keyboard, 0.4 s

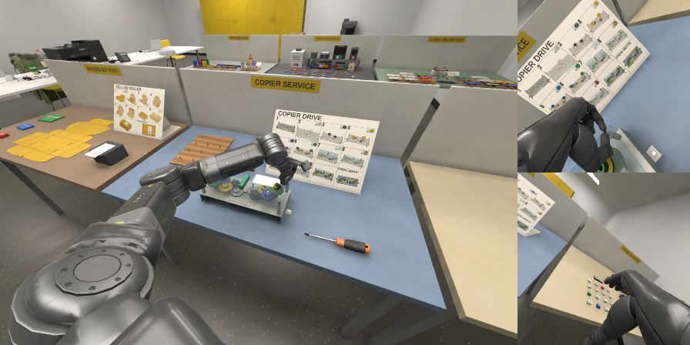R 567 375 -17, 24 91 35, 51 -42 75, 96, tips 15 -12 123, 21 106 124, 4 106 125, -13 107 122, -28 104 102. L 98 496 541, -4 100 0, -58 -2 -81, 0, tips 18 -34 106, 19 -53 108, 6 -45 64, -10 -43 57, -22 -41 52. Base. Head 37 38. Camera 597, -1 64 77, 100 2 0

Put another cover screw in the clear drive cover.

L> f3 w1
